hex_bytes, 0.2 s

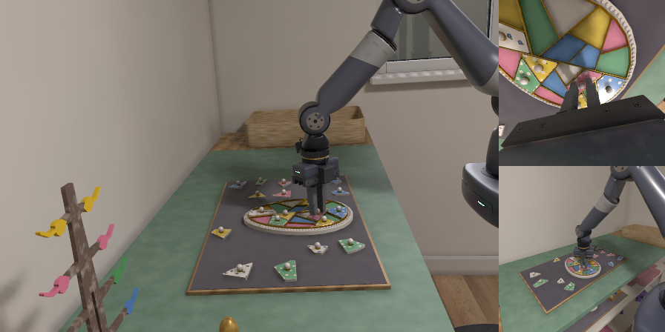R 132 441 1096, 0 100 0, 81 0 59, 17. Base. Camera 484, -2 28 96, 100 8 0

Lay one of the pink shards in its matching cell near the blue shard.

800800800800800800C8B800800800
